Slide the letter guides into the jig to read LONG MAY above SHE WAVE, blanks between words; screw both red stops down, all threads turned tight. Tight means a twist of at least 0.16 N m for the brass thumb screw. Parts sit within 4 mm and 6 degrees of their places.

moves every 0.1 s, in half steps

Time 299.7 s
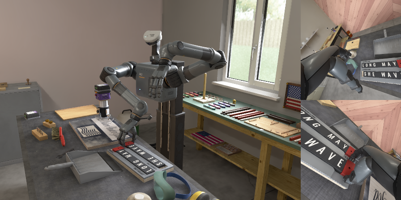C516 R468661594499600498422498437052t517512624i527580625m506580624r486542557e428575670 L506577561500600500538500592096t517513622i529394623m506393625r482393621e595544625

R515500481
R514500483
R511500488
R506500494
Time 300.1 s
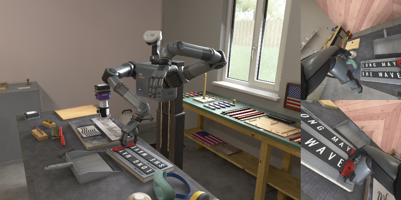C516 R471661591499600498422498438052t517512624i527580625m506580624r486542557e432577668 L506577561500600500538500592096t517513622i529394623m506393625r482393621e595544625

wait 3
R500500500
hold
hold
Rt500507500i500497500m500497500
Rt499500500i500499500m500499500
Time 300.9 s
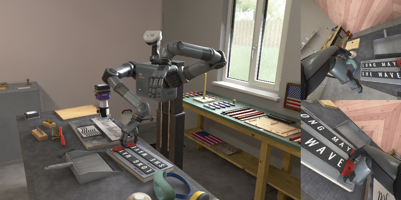C516 R471661591499600498422498438052t517512624i527580625m506580625r486542557e432577668 L506577561500600500538500592096t517513622i529394623m506393625r482393621e595544625

Rt500499500i500501500m500501500
Rt500499500i500502500m500502500
Rt500498500i500502500m500502500
Rt500497500i500503500m500503500
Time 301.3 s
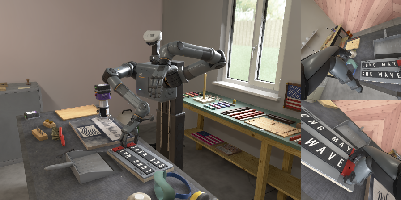C516 R471661591499600498422498438056t516510624i527582625m506582625r486542557e432577668 L506577561500600500538500592096t517513622i529394623m506393625r482393621e595544625

Rt501496500i500504500m500504500r500499504
Rt501498500r500499505
Rm500502500r500499505
Rr500499505
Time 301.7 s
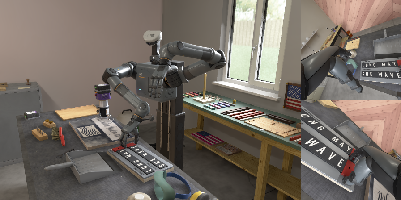C516 R471661591499600498422498437063t517507624i527586625m506586625r487541561e432577668 L506577561500600500538500592096t517513622i529394623m506393625r482393621e595544625

R500494500r500499505
R500482500
R499472502
R500466500502500501500
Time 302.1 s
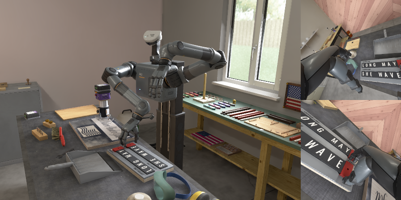C516 R471658591499600498422498437063t517507624i527586625m506586625r487540566e431575669 L506577561500600500538500592096t517513622i529394623m506393625r482393621e595544625

R500448500e492468504
R496422502e491452506
R486402503502498501500
R469392506502494501500
